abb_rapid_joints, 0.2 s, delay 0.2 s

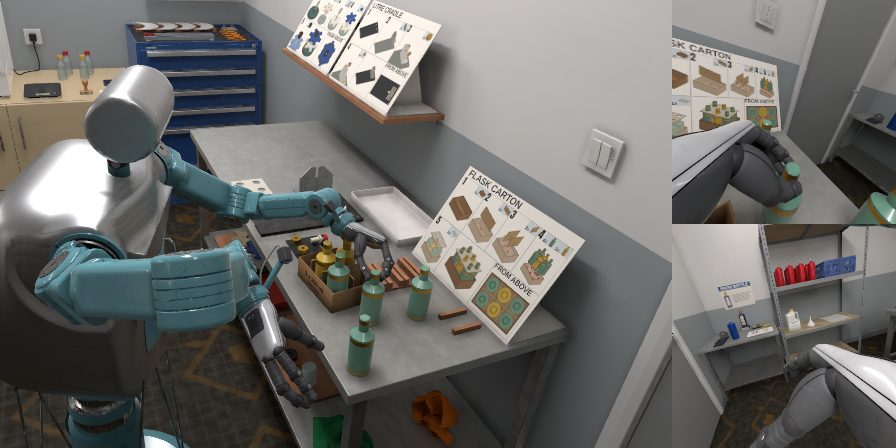R joints 138 41 -129 144 65 -113 -147, 456 -308 221, 77 -15 -61, -19 -98 0, 96, tips 15 -12 123, 21 106 124, 4 106 125. L joints 52 32 -35 97 56 -50 61, 624 89 133, 8 -82 -57, -100 -9 0, 18, tips 15 -29 125, 21 -61 126, 4 -62 125. Torso joints 232. Base. Camera 387 -973 872, 11 86 -49, 99 -8 8
T_ROB_R: MoveAbsJ [138.3,40.7,-129.4,143.8,65.3,-113.2,-147.1], vmax, fine, tool0;
T_ROB_R: g_MoveTo 96.0;
T_ROB_R: Set_thumb [15.0,-12.0,123.1];
T_ROB_R: Set_index [21.2,105.6,124.3];
T_ROB_R: Set_middle [4.0,106.3,125.3];
T_ROB_L: MoveAbsJ [51.8,32.3,-35.3,97.4,56.1,-49.6,60.6], vmax, fine, tool0;
T_ROB_L: g_MoveTo 18.1;
T_ROB_L: Set_thumb [15.1,-28.6,124.6];
T_ROB_L: Set_index [21.4,-61.3,125.6];
T_ROB_L: Set_middle [4.0,-62.0,125.2];
Set_torso [231.7];
Set_base [0.0,0.0,0.0];

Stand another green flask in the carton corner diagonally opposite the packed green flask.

T_ROB_L: MoveAbsJ [58.6,33.7,-32.5,102.4,57.0,-59.3,67.4], vmax, fine, tool0;
T_ROB_L: g_MoveTo 1.3;
T_ROB_L: Set_thumb [16.5,-46.6,119.2];
T_ROB_L: Set_index [20.4,-49.3,121.6];
T_ROB_L: Set_middle [4.0,-57.0,123.2];
Set_base [-0.1,0.0,0.0];
